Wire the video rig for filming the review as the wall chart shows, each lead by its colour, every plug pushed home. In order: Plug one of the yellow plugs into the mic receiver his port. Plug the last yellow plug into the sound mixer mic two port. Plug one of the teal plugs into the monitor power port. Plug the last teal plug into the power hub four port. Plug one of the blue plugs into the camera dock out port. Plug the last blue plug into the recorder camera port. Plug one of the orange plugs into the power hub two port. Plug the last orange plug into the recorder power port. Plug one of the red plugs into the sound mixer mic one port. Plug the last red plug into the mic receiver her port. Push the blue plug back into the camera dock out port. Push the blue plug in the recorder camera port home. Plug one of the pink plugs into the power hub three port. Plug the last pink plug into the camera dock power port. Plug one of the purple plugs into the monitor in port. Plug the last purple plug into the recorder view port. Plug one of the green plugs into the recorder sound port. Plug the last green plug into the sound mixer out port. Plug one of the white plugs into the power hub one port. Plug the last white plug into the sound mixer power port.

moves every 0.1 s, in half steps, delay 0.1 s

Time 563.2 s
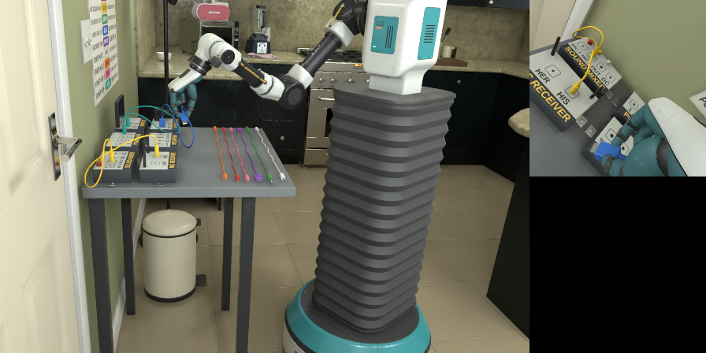C520 R438588620503600509407506463003t519535623i516561625m507545562r490543556l478542551e520573661

R459484531538504517500
R461492532538506517500
R463504531538506517500
R463524531535504516500
R465542529534504515500
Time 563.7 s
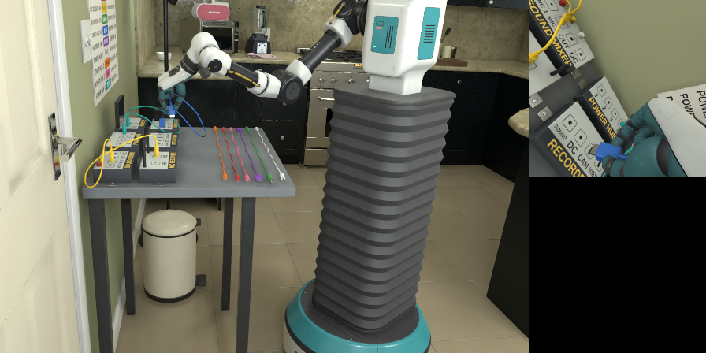C520 R426586629491591540405505469004t517534624i515561625m507545562r490543556l478542551e518568653

R468560527531504514500
R474566522528504514500
R480560517521502512500
R487546512516500508500
R493524508t500527489i505473488
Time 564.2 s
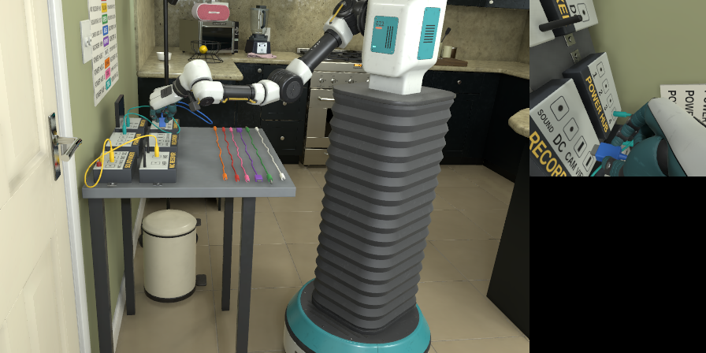C520 R418599636484577562404502473005t517533624i515561625m507545562r490543556l478542551e518567651

Rt499524491i504476490r500501500
Rt498516494i503484494r500501499
Rt500513495i499486495
R503496500t506513496
Rt508514496
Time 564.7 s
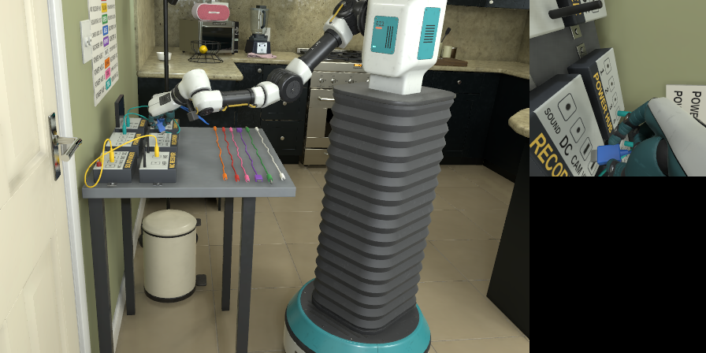C520 R417603637483574564404501473006t511533624i518561625m507545562r490543555l478542551e518566651

hold
hold
Rt500515496i502487496r500500501
hold
R503496500501502502500
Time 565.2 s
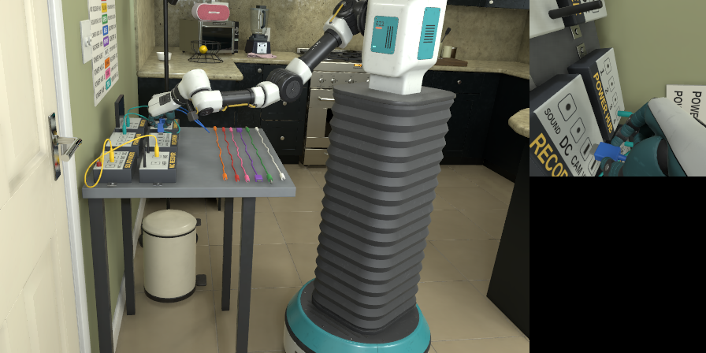C520 R417603637483574564404501473006t518532624i516561625m507545562r490543555l478542551e518566651

hold
R502498499504500502500
R503498500504500502500
R503498500504500502500
R503496500502502503500
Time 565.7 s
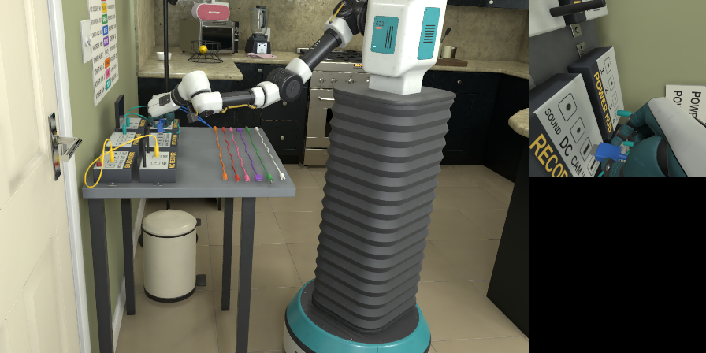C520 R417603637482573566404501474006t517532624i516562625m507545562r490543556l478542551e518566650

R503498498504502502500
R503498498504500502500
R503498500504500502500
hold
R503498500504500502500
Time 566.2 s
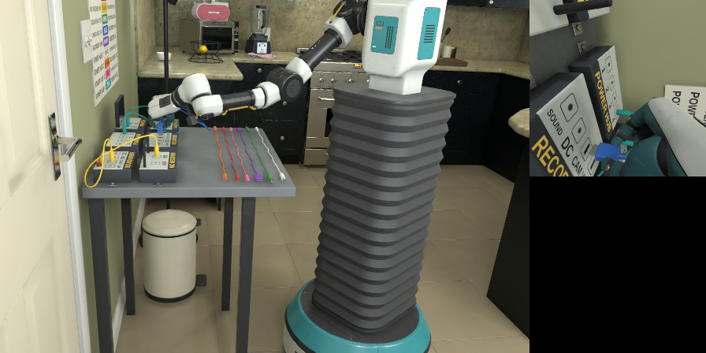C520 R416603637482571568403500474006t517532624i516562625m507545562r490543556l478542551e518566650

R502498499504500502500
R502498499504500502500
R503498500502502503500
R503498500504502502500
R504498499504500502500
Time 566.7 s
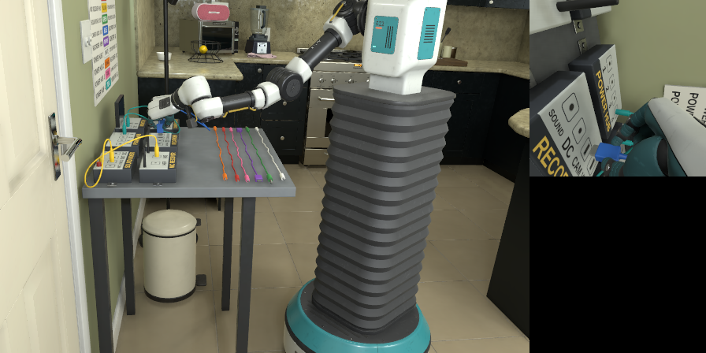C520 R416604637481568571403499475006t517532624i516562625m507545562r490543556l478542551e518565649

R503498500504500502500
R503500500504500502500
R503498500504500502500
R504498499504500502500
R503498500502502503500
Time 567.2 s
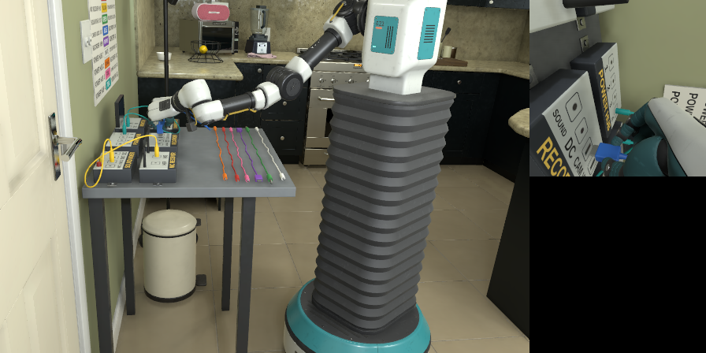C520 R416604637480566573403498475006t517532624i516562625m507545562r490543556l478542551e518564648

R503498500502502503500
R503496500504500502500
hold
hold
hold
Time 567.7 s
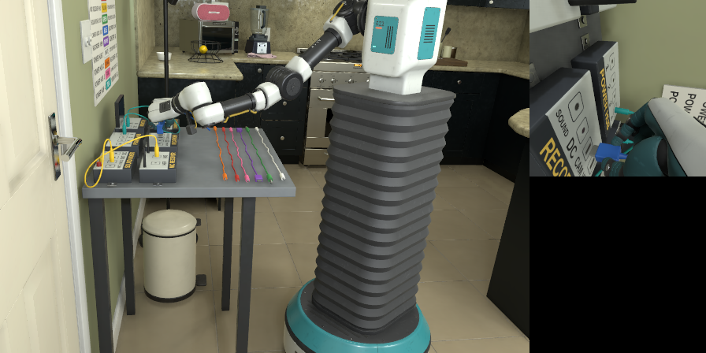C520 R416605637480563575403498476006t517532624i516562625m507545562r490543556l478542551e518564647

hold
R503496500498500501500
R503498500498500504500
R504498502496500505500
hold
R504496502498500504500
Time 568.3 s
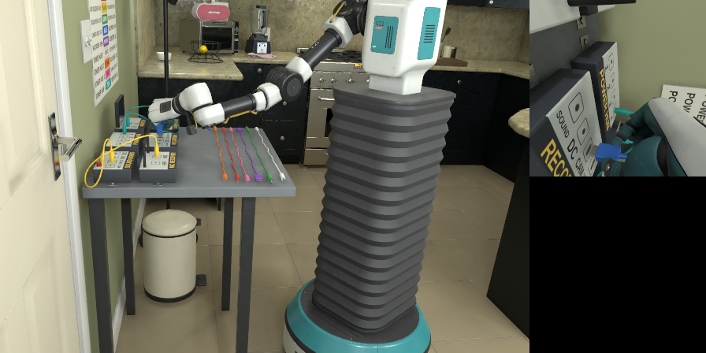C520 R416605637478564574403496476006t517532624i516562625m507545562r490543556l478542551e518565648

R504498499498500504500
R504500499498500504500
R504500499498500504500
R504502502
R503504500
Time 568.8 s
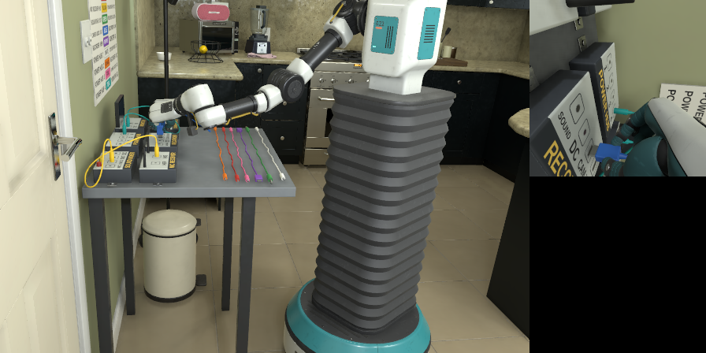C520 R416605637477564573403492476006t517532624i516562625m507545562r490543556l478542551e519566649

R504504502
R506506501
Rt500516495i502484494
Rt501519493i503481492
Rt503522492i504478491
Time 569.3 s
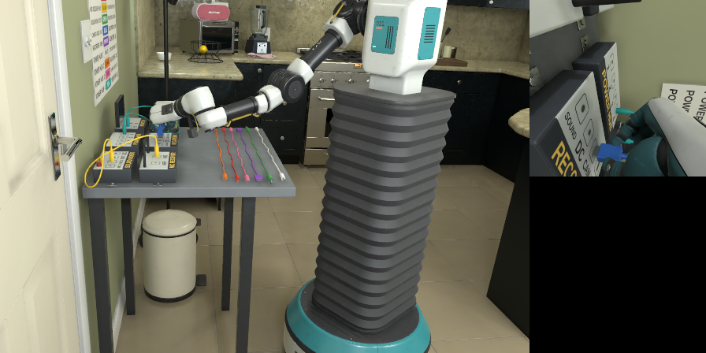C520 R417607637476564573403492476006t515533624i516562625m507545562r490543556l478542551e519567649

Rt503525490i504475489
Rt504528488i503472487
Rt506531486i501469485
Rt509528488i500471486
Rt510520493i501479492r500500499
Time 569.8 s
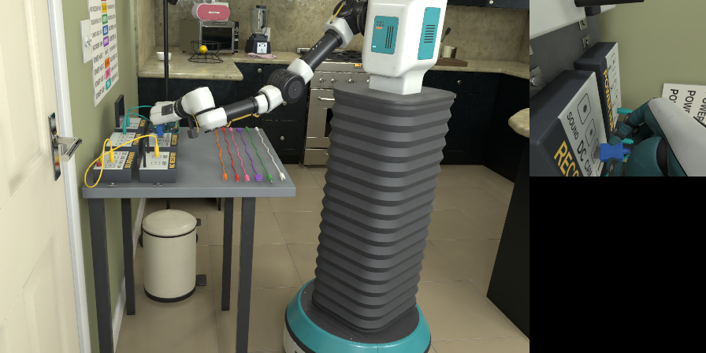C520 R417607637476564573403492476003t511535623i519560625m507545562r490543556l478542551e519567649

R504496502t509512497i501487496
Rt508515495i500485494
R505502504t506519493i499481492
R507504502t505523491i502479491
R508506504t505526489i505477490
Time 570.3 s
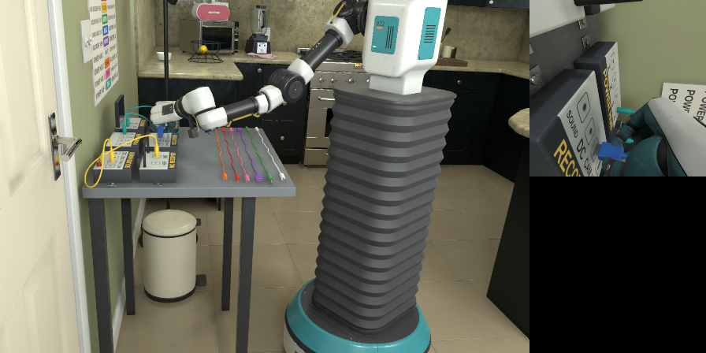C520 R417607637476564573403492476005t517532624i515560625m507545562r490543555l478542551e519567649

R511510504t505529487i505473488
R509514506t504531486i506471486
R508518504t503530487
R505520504
R507524502
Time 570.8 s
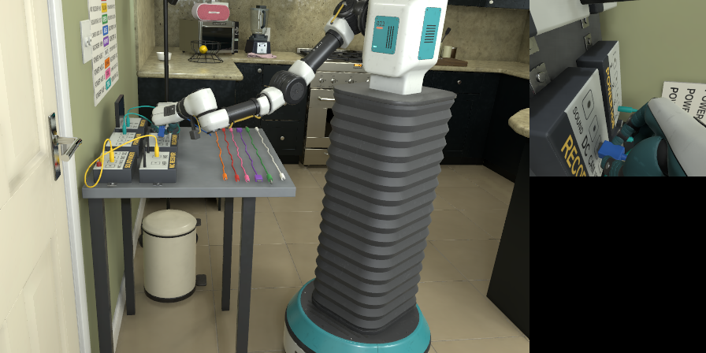C520 R418608638475564573403491476005t518533624i515562625m507545562r490543555l478542551e520568650

R508526504
R506526505
R506516505t504527488
hold
hold
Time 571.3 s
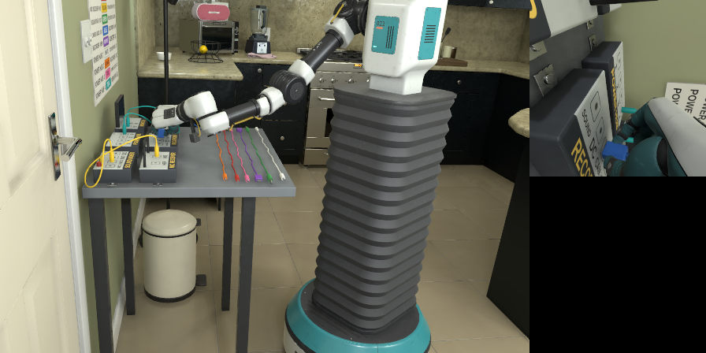C520 R418610637475564573404490476005t516535623i515564626m507545562r490543555l478542551e520568650

R504506505
R498494501
R497492500
Rt505527488i507467484
R500494500
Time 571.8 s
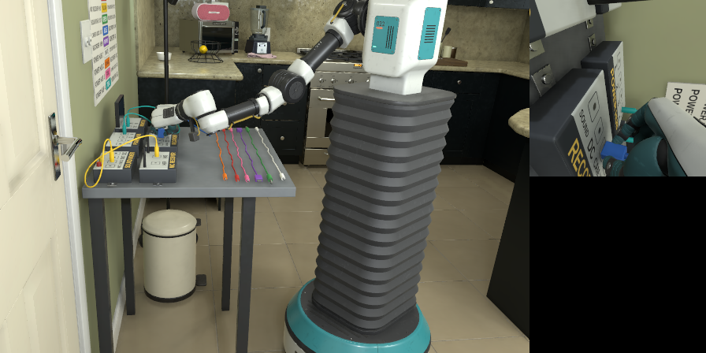C520 R417610637476565573403492476005t517534624i515563625m507545562r490543555l478542551e520567649

R501494502
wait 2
Rt502520493i504479492
Rt501505499i501495499
Rt500499500i500501500
Rt500497500i499503500
Rt499493500i499506500m500500501r500499501l500500501
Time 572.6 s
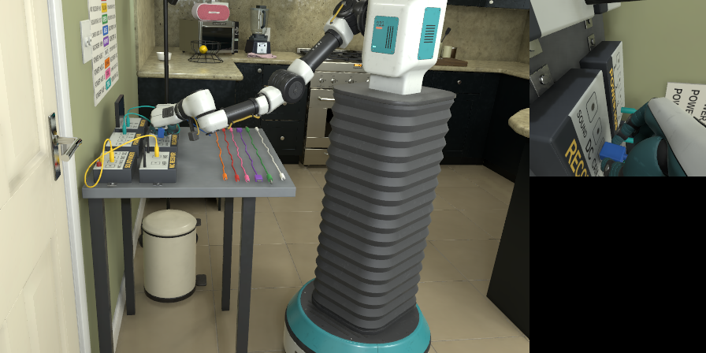C520 R417609638476565573403492476009t518531624i516564626m507545562r490543555l478542551e519567649

Rt498493500i499506500m500499506r500498504l500498504
Rt498495500i500503500m500498507r500497505l500499503
Rt498499500m500498508r500499506l501498505
Rm499500506l501500503
Rm499501504r500500502l500500503
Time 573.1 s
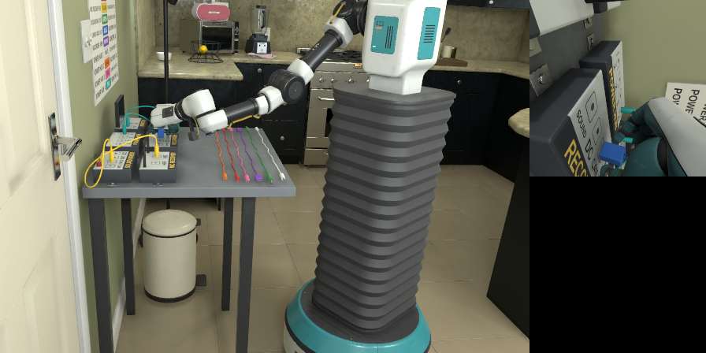C520 R417609638476564573403492476017t515524624i515570626m507542571r490541562l478540556e519567649

R503494498r500500502l500500502
R507484490m500501502r500500502
R508474481m500500501r500500502l501500501
R509468478m500500501r500500502l501500501
R508474484
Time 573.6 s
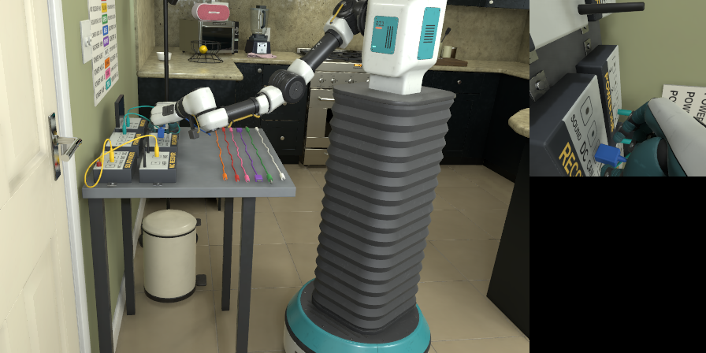C520 R418607635476565573403492476017t515525624i515570626m506543574r490541565l478540558e520567648

R506482491
R505492496l500499501
hold
hold
R502496503497502500500
R501496504495504496500
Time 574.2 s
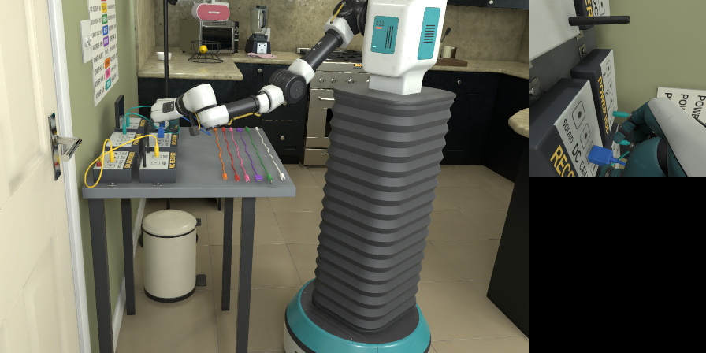C520 R418604634476564573403492476017t515525624i515570626m506543574r490540566l479539560e520566647

R501496504494504495500
R501498504494504495500
R501498504494504495500
R499498506494504495500
R499498506494502495500
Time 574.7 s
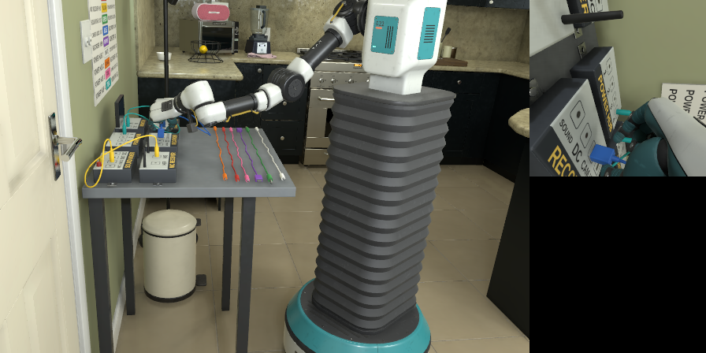C520 R418605634481569570402494479017t515525624i515570626m506543574r490540566l479539560e519565647

R500498507494502495500
R502496506492504496500
R501496504492504496500
R501496504494504495500
R501498504494504495500
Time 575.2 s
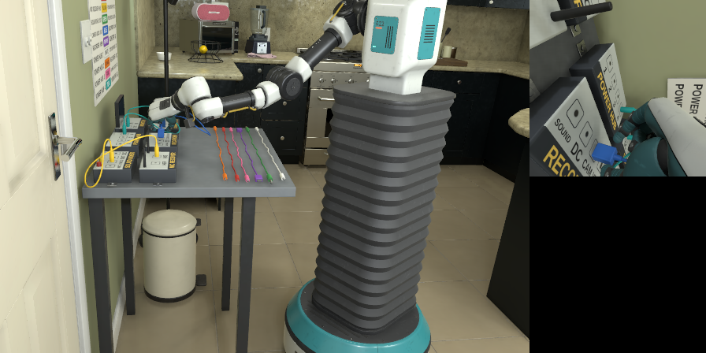C520 R417605636487574566402498482017t515525624i515570626m506543574r490540566l479539560e517564648

R500500507495502496500
R502504509496502498500
R501506512
R502506509
R502502506
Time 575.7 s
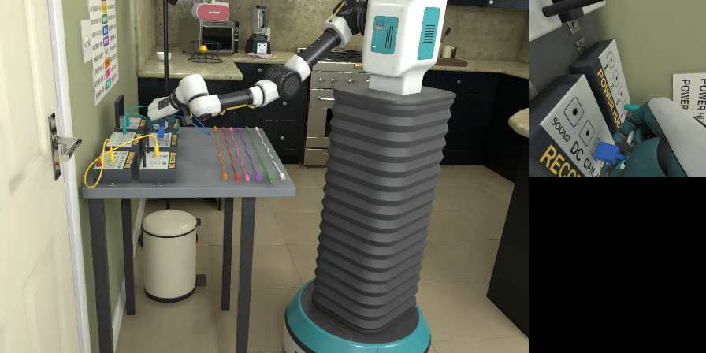C520 R417607637490577564401500484017t515525624i515570626m506543574r490540566l479539560e516563649

hold
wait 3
Rt500505500i500494500
hold
Rt500505500i500494500
Rt500504500i500494500
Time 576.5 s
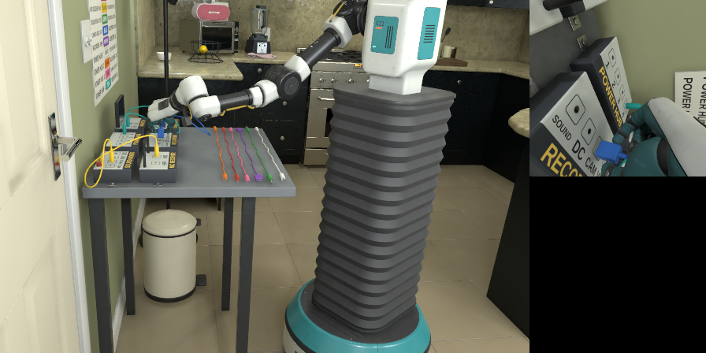C520 R417608638490576564401500484012t515528624i515565626m506543574r490540566l479539560e516564649

Rt500504500i500498500
Rt500506498i501492497
Rt502520493i504478491m500500497r500500498l500501498
Rt504533485i507466483r500500497l501500497
Rt504536482i507464480m500500497r500500497l501501497
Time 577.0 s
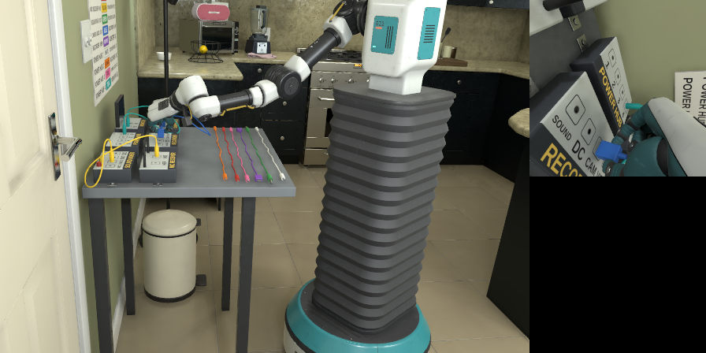C520 R417608638490576564401500484007t515531624i516562625m506544574r490540566l478539559e516564649

Ri507464481m500500497r500500497l501501497
Rt504535483m500500497r500500497
Ri507463480m500500497r500500497l500500498
Rm500500497r500500497l500500498
hold
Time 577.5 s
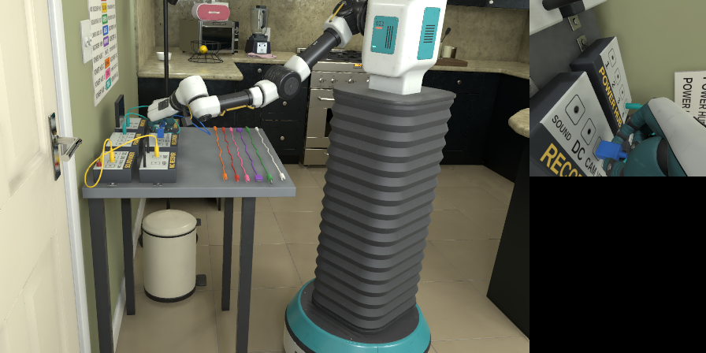C520 R417608638490576564401500484005t515533624i516562625m506544568r490540560l479540554e516564649

Rm500500497r500501497l500501498
hold
Rm500500497l500501498
hold
R503496500m500501498r499501499
hold
R501496502
hold
R504500502
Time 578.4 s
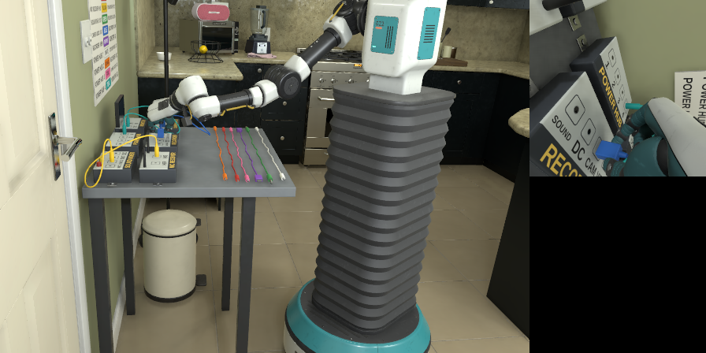C520 R417608638490576564401500484006t515533624i516562625m506545563r490542556l478541551e516563649

R507504502
R510510503
R510514503
R510518503
R511520504
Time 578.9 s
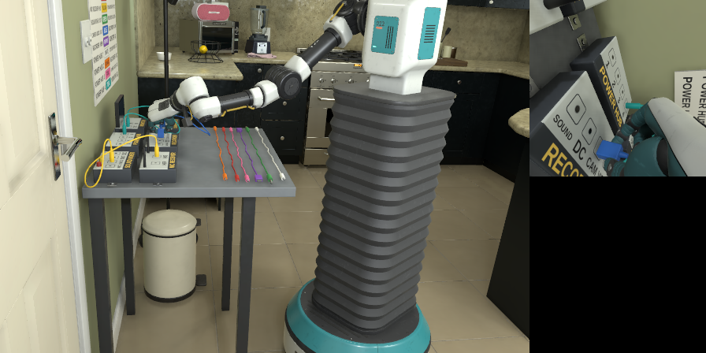C520 R417608638489576563401498484006t514533623i515562625m506545563r490542556l478541551e516564649

R511520504
Rt507532484r500501499
hold
R509514506
R505506504
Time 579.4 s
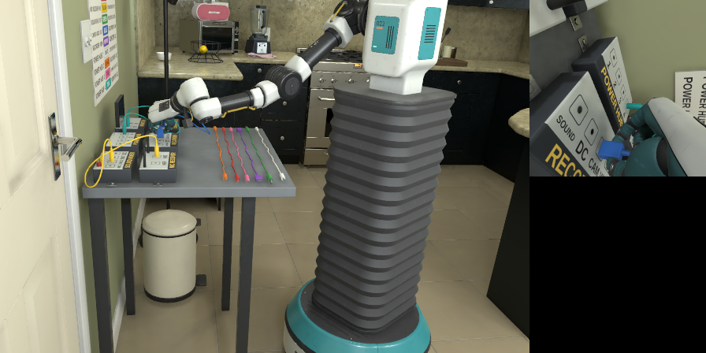C520 R417609638488576563401498484005t512535623i515564625m506545563r490543556l478541551e516564649

R500496503t508530485i508461480
R498496501
hold
Rt507533484
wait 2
Rt503518494i503480493
Rt499500500i500499500
Rt500498500i500502500
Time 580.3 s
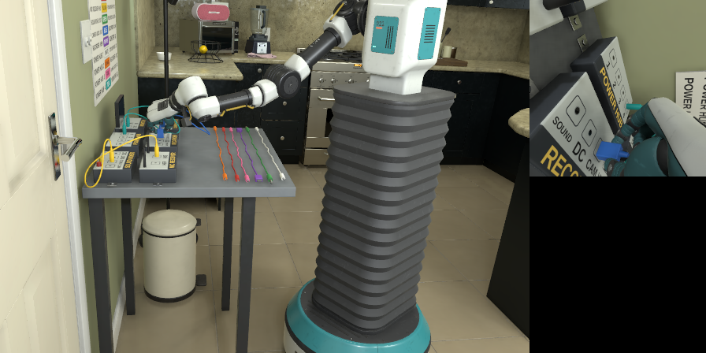C520 R416608638490577564401500484006t514533623i515562625m506545562r490543556l478541551e516563649

R504498502
hold
hold
hold
hold
R504488495t501501500i500496499m500499511r500498510l501498508
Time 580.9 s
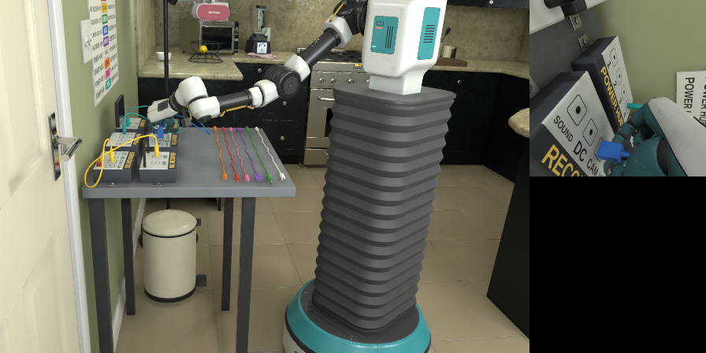C520 R417609638490576564401500484010t514530623i515565625m506545562r490543556l478541551e516563649

R505474486t502506499i501491497m500499509r500498508l501498507
R506458481t502511498i502486496m500500504r500500503l500499502
R507444482t501511497m500500497r500500497l500500498
R506430488r500500497
R505420494t499491503i498510503m500501503r500501503l500500502
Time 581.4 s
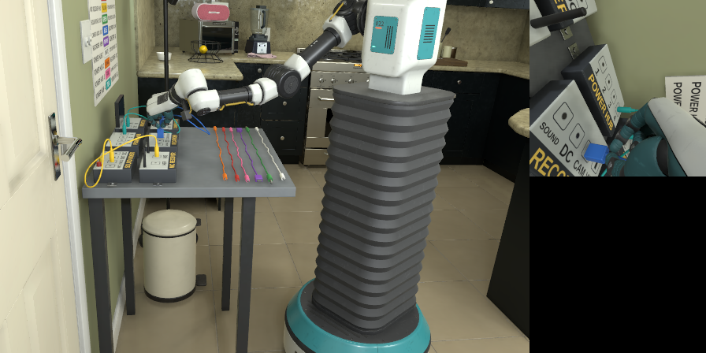C520 R417601635490577564401500484000t516540621i517553622m507544568r490541561l478540555e516562647

R503420498r500501504
R501424502
R504438502m500500502r500500502l500500502
R503448500i500501500r500499501
R503464500r500499501
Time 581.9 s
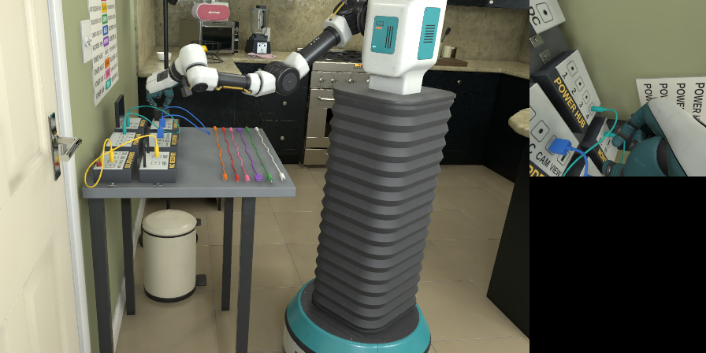C520 R417584635490577563401500484010t515530625i515564625m507545573r490542565l478539558e514560647

R503480500m500499501r500499501l501500501
hold
hold
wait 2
B502501499
B508506496
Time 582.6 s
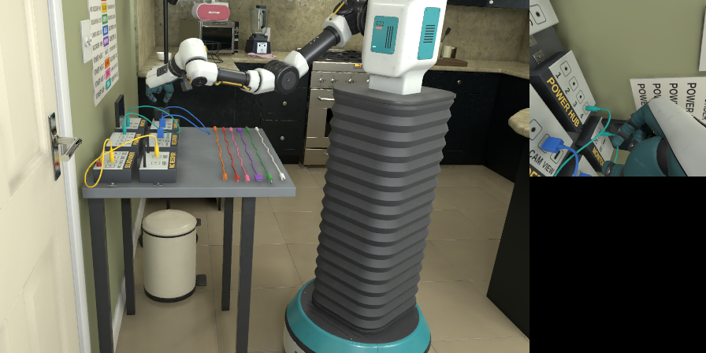C520 R417581635490577564401500484010t515529625i515564625m507544574r490540566l479539559e514559646

B516513493
B525519489
B533525486
B538529483
B542533481
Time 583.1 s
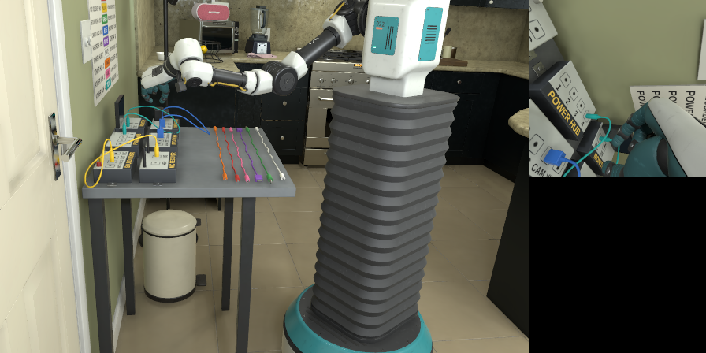C520 R415581627492577564401499488010t515529625i515564625m507544574r490540566l479539559e512559637

B545534480
B545533480
B543532480
B540530482
B535527484
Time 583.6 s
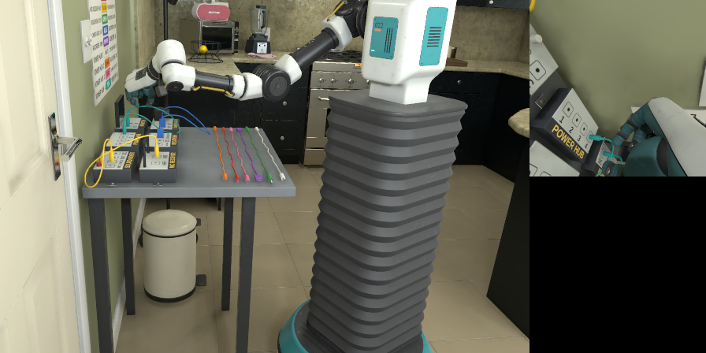C520 R408581613497576564400500495010t515529625i515564625m507544574r490540566l479539559e506559616

B527521488
B519515491
B511508495
hold
hold
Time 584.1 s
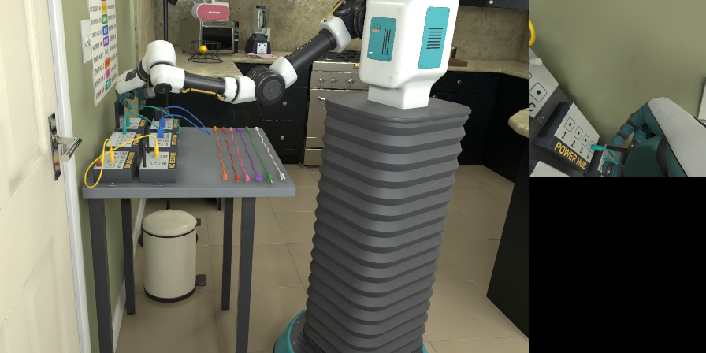C520 R404581606499576565400500499010t515529625i515564625m507544574r490540566l479539559e502560604

hold
hold
hold
hold
hold
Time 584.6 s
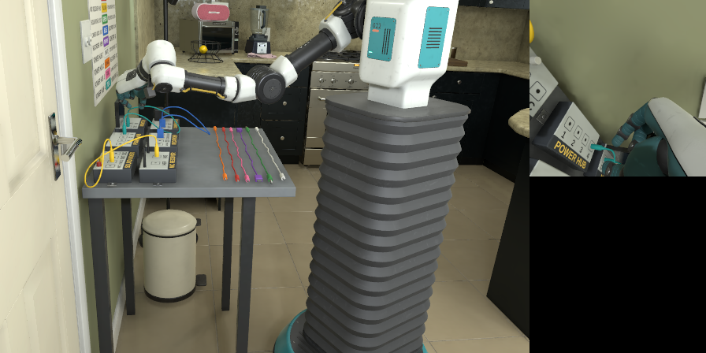C520 R404581606499576564400500499010t515529625i515564625m507544574r490540566l479539559e502559604

hold
hold
R516498495493500500500
R528500491484498499500
R543504487476498498500
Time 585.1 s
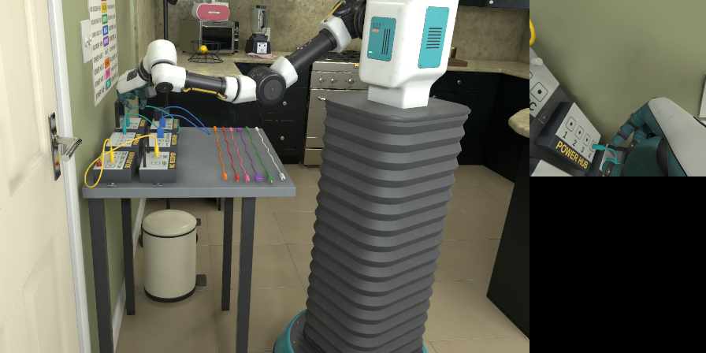C520 R406581606499578562400500499010t515529625i515564625m507544574r490540566l479539559e502560604

R552506489470498497500
R560508487466498495500
R566508485462496496500
R568510484462496496500
R565512483462498496500
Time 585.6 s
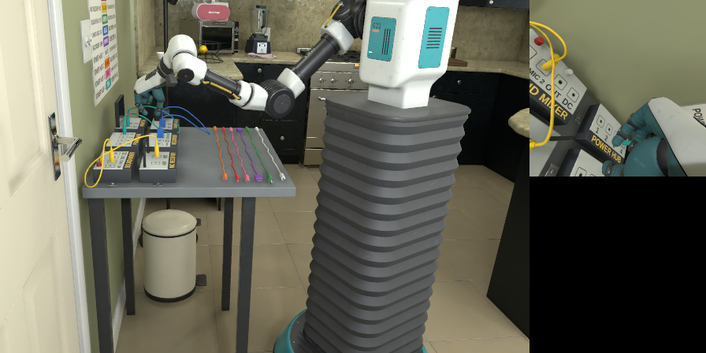C520 R419584601499592538400501495010t515529625i515564625m507544574r490540566l479539559e510570611

R565512483461498495500
R565510483461498495500
R568512484461498495500
R566512485462498496500
R566514485460498497500
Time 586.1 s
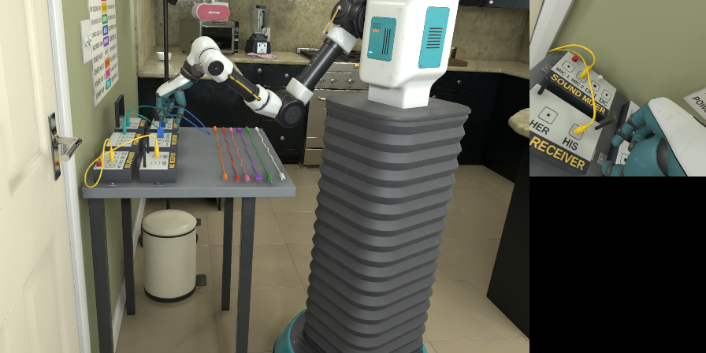C520 R435588596502600507400502493010t515529625i515564625m507544574r490540566l479539559e519580623

R565514483460498497500
R565514483461496495500
R564514485461496495500
R565516483461496495500
R565516483459498496500
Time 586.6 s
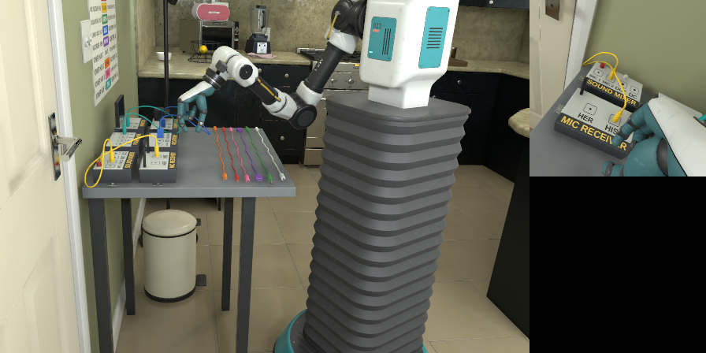C520 R451592591505597474401502489010t515529625i515564625m507544574r490540566l479539559e530585643

R567516482459498496500
R567516482459498496500
R566516481460496497500
R564520482460496497500
R561534481462496496500
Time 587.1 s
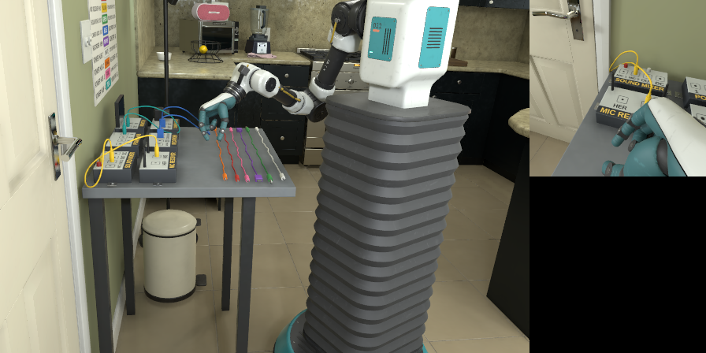C520 R467596586509582444401501486010t515529625i515564625m507544574r490540566l479539559e545584664

R557548482465498497500
R540564487475498497500
R522570493486500498500
R508566497
R502550496
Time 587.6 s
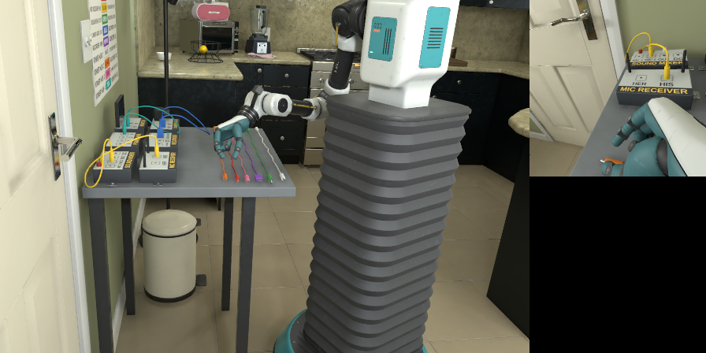C520 R477610583511568428401500485010t515529625i515564625m507544574r490540566l479539559e561584669

R500526497
R500508497
hold
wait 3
R498498497
hold
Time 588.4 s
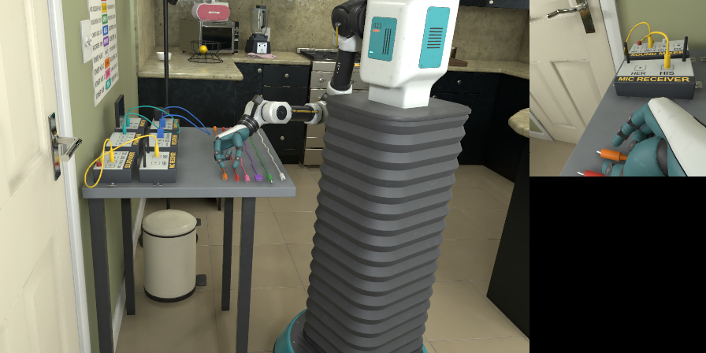C520 R478615583511568428401500485010t515529625i515564625m507544574r490540566l479539559e564585666

R499500496
hold
R500498497
hold
R498504494
R493514488
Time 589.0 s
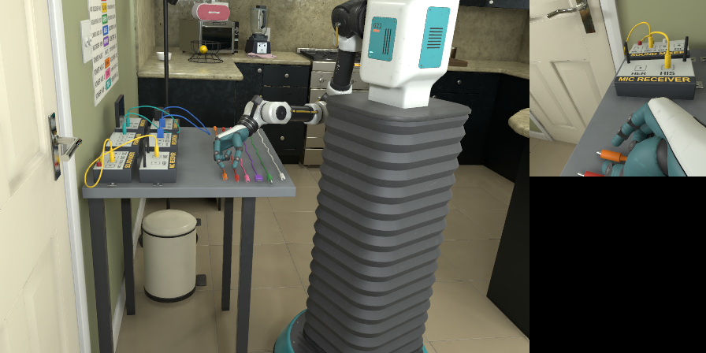C520 R477615583511568428401500485010t515529625i515564625m507544574r490540566l479539559e564585666

R491520484
R492520486
R496518491
R499514496
R502512499
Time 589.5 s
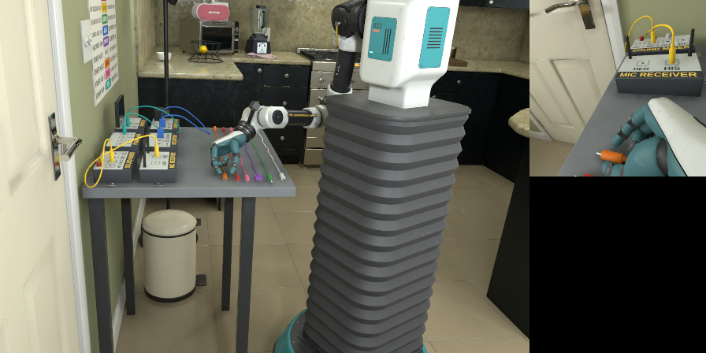C520 R475620580511568428401500485010t515529625i515564625m507544574r490540566l479539559e564588661

R502510499
R500508497
hold
hold
Rt498506499i500496500
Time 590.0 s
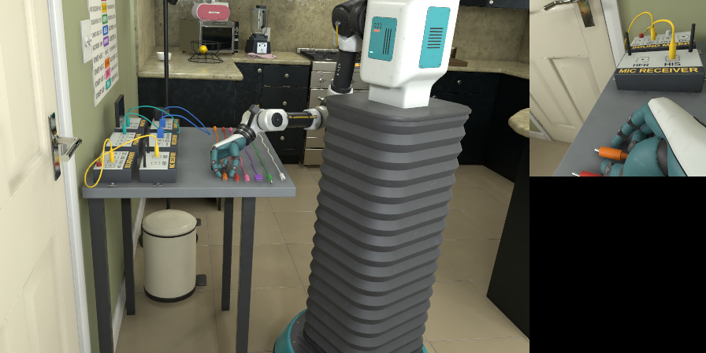C520 R476622580511568427401500485010t516529625i515564625m507544574r490540566l479539559e564588660

hold
Ri500495500
Rt499504500i501495500
Ri501495500
Rt499500500i500497500
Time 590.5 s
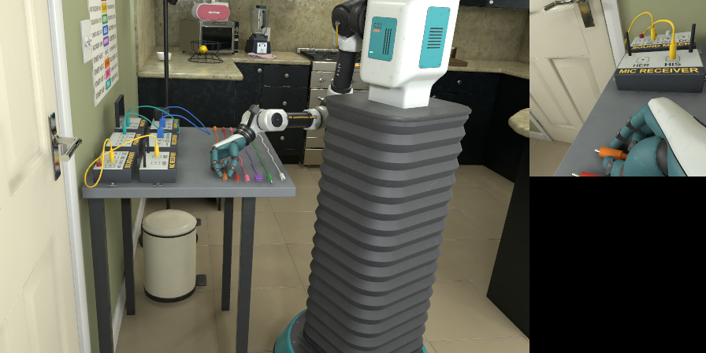C520 R475622580511568427401500485002t516535624i516559626m507544574r490540566l479539559e564588660

Rt499504498i500495498r500500499
Rt499508497i501490496m500500497r500500497l500500497
Rt500512496i502487495
Ri502489496m500500497r500500497l501500497
Rt500512496i502489496m500500497r500500497l501501498
